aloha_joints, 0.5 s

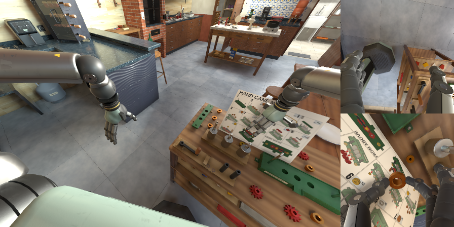R joints 111 40 -130 71 -69 24 -7, 625 -399 168, 1 1 -100, -59 81 0, 29, tips 0 -24 145, 23 77 145, 0 23 146, -23 77 145. L joints 139 59 -137 129 -73 16 -48, 413 315 222, 0 -1 -100, 94 -35 1, 126, tips 0 76 145, 23 -74 147, 0 -74 147, -23 -74 147. Torso joints 750. Base. Camera 134 17 678, 68 15 -72, 22 -98 0
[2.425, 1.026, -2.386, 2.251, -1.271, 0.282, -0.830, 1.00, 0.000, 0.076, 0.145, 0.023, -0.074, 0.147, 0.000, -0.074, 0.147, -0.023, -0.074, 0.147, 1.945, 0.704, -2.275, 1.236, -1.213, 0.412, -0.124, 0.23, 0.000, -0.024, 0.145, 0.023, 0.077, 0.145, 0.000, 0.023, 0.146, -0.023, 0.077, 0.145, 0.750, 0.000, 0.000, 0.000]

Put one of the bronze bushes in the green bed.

[2.424, 1.025, -2.387, 2.250, -1.270, 0.280, -0.830, 1.00, 0.000, 0.076, 0.145, 0.023, -0.074, 0.147, 0.000, -0.074, 0.147, -0.023, -0.074, 0.147, 2.087, 1.026, -2.321, 1.478, -1.287, 0.283, -0.474, 0.11, 0.000, -0.008, 0.139, 0.023, 0.077, 0.145, 0.000, -0.002, 0.137, -0.023, 0.077, 0.145, 0.751, 0.000, 0.000, 0.000]
